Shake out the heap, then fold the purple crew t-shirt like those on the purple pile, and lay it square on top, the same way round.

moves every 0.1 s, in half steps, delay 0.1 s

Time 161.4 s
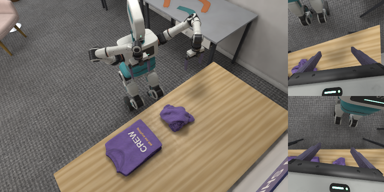C555 R473764486500600500588500547128e399711489 L577779514500600500588500547128e583724588

hold
B504500502
B516500508
B531500516
B544501522
L502502498 B553501526
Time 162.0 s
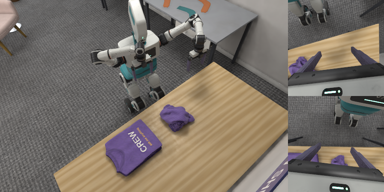C555 R480764479500600500587500550128e404711482 L583779510500600500586500550128e586724585

B558502529
B557502529
R502500500 B552501526
B542501521
B529501515
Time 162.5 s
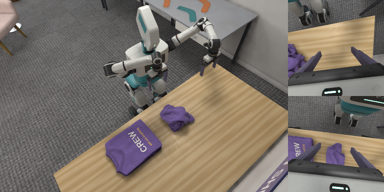C555 R506764456500600500581500559128e430711451 L605779497500600500581500559128e600724573

B514500508
L498498502
hold
hold
hold
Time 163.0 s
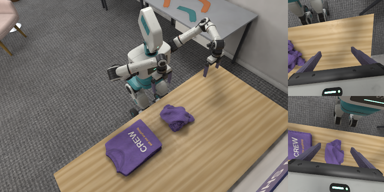C555 R511764452500600500580500560128e438711443 L609779496500600500580500560128e604724570

hold
R498500500
hold
hold
R507518497500500500495
R514536492500500500486
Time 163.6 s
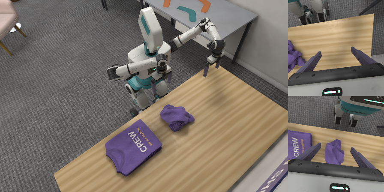C555 R511764452500600500580500560128e438711443 L609779496500600500580500560128e604724570

R519558487
R525574486500500500476e518516481
R528580483e522516482
R528580483500500500481e526520481
R527580485e528522481
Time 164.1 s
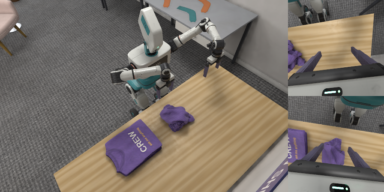C555 R517782448500600500580500560095e442715439 L609779496500600500580500560128e604724570

R527576485500500498495e528522481
R523562488
R514546490498500500500
R507524495
hold
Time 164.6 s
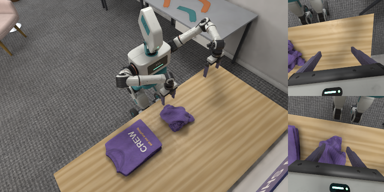C555 R523799445499600500580500560089e449720434 L609779496500600500580500560128e604724570

hold
hold
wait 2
R502512498
R502528498500500500494
R502546498
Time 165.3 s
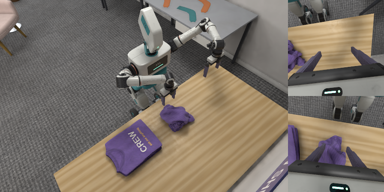C555 R523801445500600500580500560089e450721433 L609779496500600500580500560128e604724570

R502556498500498500491e512516490
R502562498e514516490
R504562499500500498490e514518488
R504562499e516522489
R502560498e518522489
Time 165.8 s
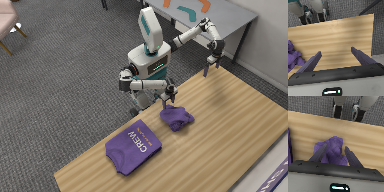C555 R524817444500600500580500561076e454726430 L609779496500600500580500560128e604724570

R502548498e516518491
R502534498500500500500e511512494
R502518500
hold
hold
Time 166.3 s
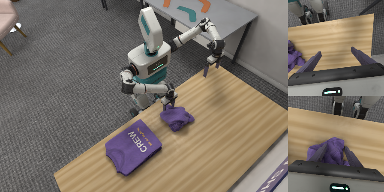C555 R525826444500600500580500561076e457729429 L609779496500600500580500561128e604724570

hold
R500500498500500500460
R500500498500500500460
R500500500500500500460
hold
hold
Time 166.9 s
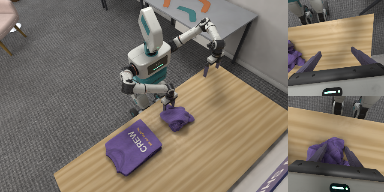C555 R525826444500600500580500561070e457729429 L609779496500600500580500560128e604724570

R500500500500500500490
R500500500500500500490
R500500500500500500490
R500500500500500500490
R500500500500500500490
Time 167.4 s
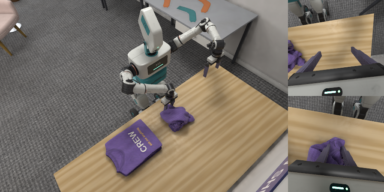C555 R525826444500600500580500561049e457729429 L609779496500600500580500560128e604724570

R500500500500500500490
R500500500500500500490
R500500500500500500490
R500500500500500500490
hold
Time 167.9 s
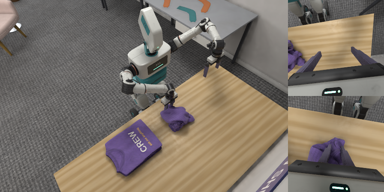C555 R525826444500600500580500561039e457729429 L609779496500600500580500560128e604724570

hold
R500500500500500500490
R500500500500500500490
R500500500500500500490
R500500500500500500490
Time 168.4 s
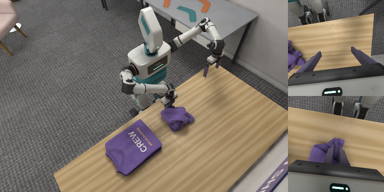C555 R525826444500600500580500561019e457729429 L609779496500600500580500560128e604724570

R500500500500500500495
R500500500500500500495
hold
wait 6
R500482500498500498500
R502460498496500497500
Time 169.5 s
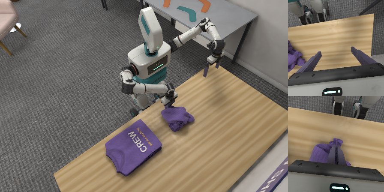C555 R525826444500600500580500561006e457729429 L609779496500600500580500560128e604724570

R502434498495500495500
R505418497493500495500
R507410497491498494500e477460526
R507408495491500494500e480460529
R509408496491500494500e481466525
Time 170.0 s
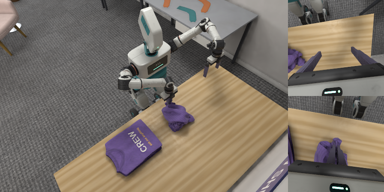C555 R526808443505600494579499561006e451722433 L609779496500600500580500560128e604724570

R509410496493500495500e485472524
R509410496491500494500e487472526
R511410494489500492500e489472526
R514410492484500489500e486470530
R518410491478500486500e484470532
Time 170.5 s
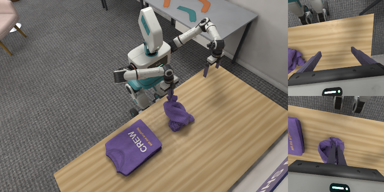C555 R528783442511598486579500561006e446714440 L609779496500600500580500560128e604724570

R520408490477500483500e485470534
R525408488477500483500e489472535
R525410486477500483500e494474533
R527410487477500483500e496478532
R529408487477500481500e502486521
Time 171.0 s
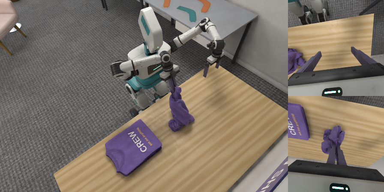C555 R534758439526591466579500561006e443706449 L609779496500600500580500560128e604724570

R529408485477500481500e506492511
R527408485477500483500e508490514
R527408487477500483500e512494510
R527406489477500483500e512492512
R527408487477500481500e509488518
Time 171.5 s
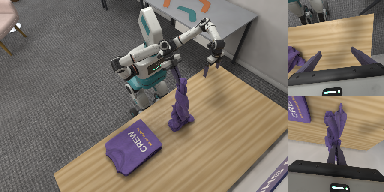C555 R542731435540575447579500561006e446703454 L609779496500600500580500560128e604724570

R525406488475500481500e512492512
R522404490475500481500e510494512
R520404490475500481500e509492516
R518402491473500481500e512496510
R518402491473500481500e513496509
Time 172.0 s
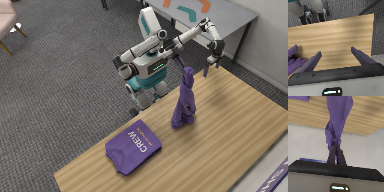C555 R548708433550556434579500561006e448701457 L609779496500600500580500561128e604724570

R518402489473500481500e509492516
R518400491474500479500e506488522
R518400493473500481500e508492520
R516400493473500481500e517498509
R515404495473500481500e517500505
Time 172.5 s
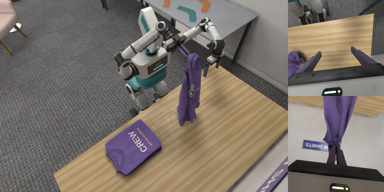C555 R553681430558529424579500561006e452699462 L609779496500600500580500560128e604724570

R511422496479500484500
R507444497484500487500
R504470499
R502490500
hold
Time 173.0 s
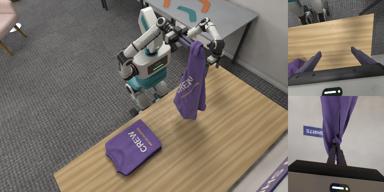C555 R555663429560510421580500561006e455698464 L609779496500600500580500560128e604724570

R500500500498500500500
hold
hold
hold
R500498500 L500498500
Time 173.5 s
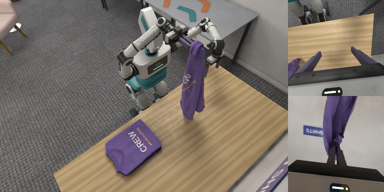C555 R556663429560509421580500561006e455698464 L609779496500600500580500560128e604724570

R498490500e498492500 L500492500e500492500
R500480502e498482500 L500482500e500480500
R500470502e498470500 L500470500e500470500
R500460500e500462500 L500460500e500462500
R500452500e502458502 L500452500e498456500
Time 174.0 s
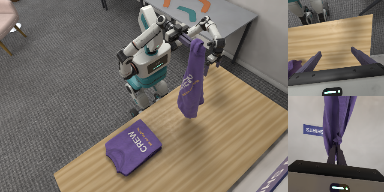C555 R556659429560509421580500561006e455695464 L609775496500600500580500560128e604720570

R500448500e503458505 L500448500e498456498
R500452502e502458502 L500454500e500458500
R500458502e498458500 L500460500e500458500
R500460500e498458498 L500460500e500458500
R500458498e498458498 L500458500e500458500
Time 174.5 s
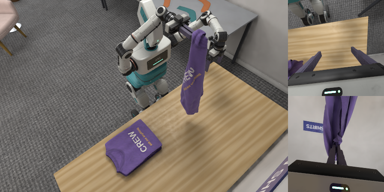C555 R556646429560509421580500561006e456683465 L609762496500600500580500561128e603708569

R500456500e498458500 L500458500e500458500
R500456500e498458500 L500458500e500458500
R500456500e498458500 L500458500e500458500
R500456500e498458500 L500458500e500458500
R500458500e498458500 L500458500e500458500
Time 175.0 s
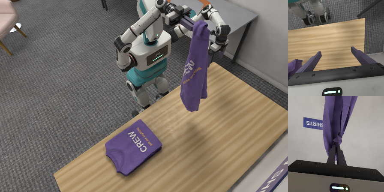C555 R556634429560509421580500561006e456671465 L609751495500600500580500560128e603697569

R500458502e498458498 L500458500e500458500
R500458500e498458498 L500458500e500458500
R500458500e498458498 L500458500e500458500
R500458500e498458500 L500458502e500458502
R500456500e498458500 L500458502e500458502
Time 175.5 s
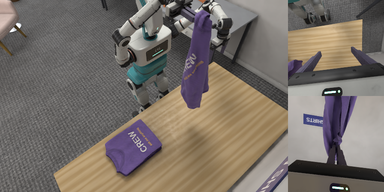C555 R556623429560509421580500561006e456660464 L609739495500600500580500560128e603685569

R500458500e496458497 L500460500e500458500
R500466502e493458495 L500468500e502460500
R500478500e493468495 L500478500e502470500
R500488500e496484497 L500488500e500484500
hold
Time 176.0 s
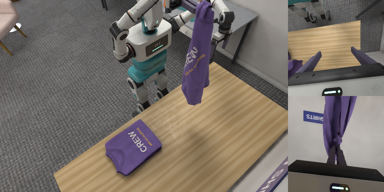C555 R555613429560509421580500561006e455648464 L609729496500600500580500561128e604674570

hold
hold
hold
hold
hold
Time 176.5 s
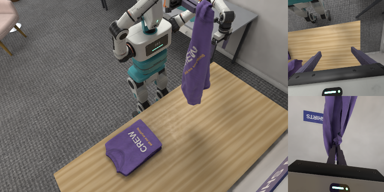C555 R556613429560509421580500561006e455648464 L609729496500600500580500560128e604674570

hold
hold
hold
hold
hold
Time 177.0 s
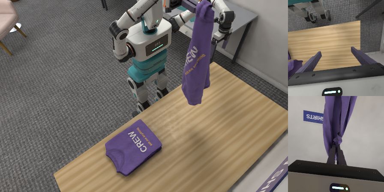C555 R556613429560509421580500561006e455648464 L609729496500600500580500560128e604674570

hold
hold
hold
hold
hold
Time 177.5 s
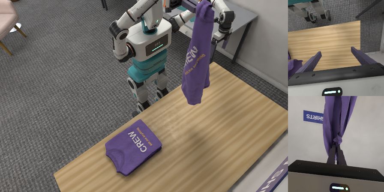C555 R556613429560509421580500561006e455648464 L609729496500600500580500560128e604674570

hold
hold
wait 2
R501500496 L491496492494502497500
R502500490 L481492484487506495497
R503500482 L470488474481510492500
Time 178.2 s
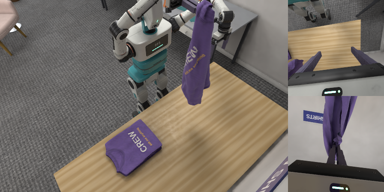C555 R556613428560509421580500561006e455648463 L607728494502600495581501559128e603674571

R504500478 L462486466475514491495
R505502474 L458482462474514489500
R504502476 L460482462474514489494
R506502477 L460482462471514490500e496498522
R506502477 L460482462471514490500e496498522
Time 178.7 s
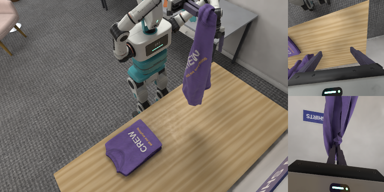C555 R557614422560509421580500561006e456650461 L597724484510595471588505547121e603674576

R506502479 L460482462473514491500e497500516
R504502478 L460482462473514491496e498502512
R504502476 L460482462472514488500e500502512
R506502479 L460482462472514488500e500502510
R506502479 L460480462473514491500e499500508
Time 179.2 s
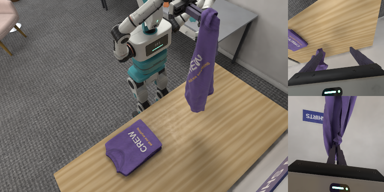C555 R559614416560509421580500561006e457651459 L587720474514585449593506535117e602673579

R506502479 L460480462473514491494
R506502477 L462480462471512492500
R506502479 L462480464469508494496
R506502481 L462480464469508494500
R504502478 L460480464469508492496
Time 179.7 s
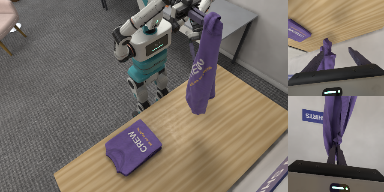C555 R561615410560509421580500561006e459652457 L577714464514566426597506524107e602674580

R504504476 L460480462469508492500
R506504479 L462480462469508494496
R506502481 L464480465471510494500
R506502481 L464480465471510492497
R506502479 L464480465469508492500
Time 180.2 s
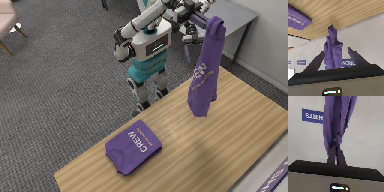C555 R562616404560509421580500561006e460654455 L565708453510540409599504513096e603673575

R506502477 L464480465469508494496
R506502479 L464478465469508494500
R504502480 L466478467469508492500
R503502484 L470482474475508493500
R502502488 L477486481480506496500
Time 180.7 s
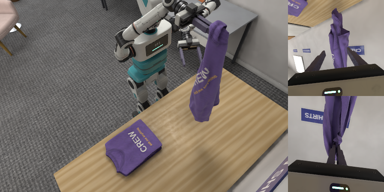C555 R563617399560509421580500561006e462655453 L557704445506515401600501506092e606677563

L489492492
R500498500 L496498497496502499497
hold
hold
R500500500
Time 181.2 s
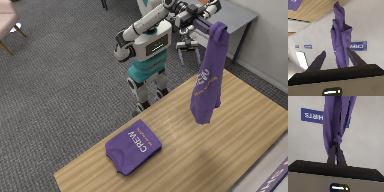C555 R564617398560509421580500561006e463656453 L554702443504508400600500504089e607680559

hold
hold
hold
hold
hold
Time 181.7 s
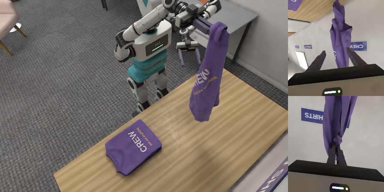C555 R564617398560509421580500561006e462656453 L555702443504509400600500504089e607680559

hold
hold
hold
hold
hold
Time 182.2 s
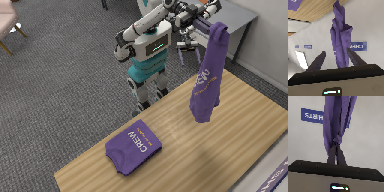C555 R564617398560509421580500561006e462656453 L555702443504509400600500504089e607680559

hold
hold
hold
hold
hold
hold
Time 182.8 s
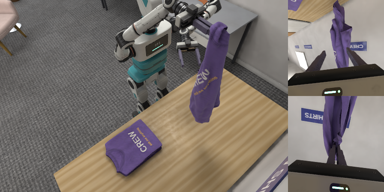C555 R564617398560509421580500561006e462656453 L555702443504509400600500504089e607680559

hold
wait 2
L495498493500492500500e484478477
L488498486500484500493
L482496478498476500500
L481494472498470500488
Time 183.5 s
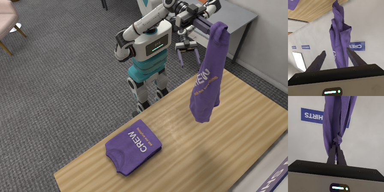C555 R564617398560509421580500561006e462656453 L553702441509509401600500509089e604676553

L482494468498468498500
L482496468498466498494
L486496469498466500500
L488496469498466500495
L491496470498468500500
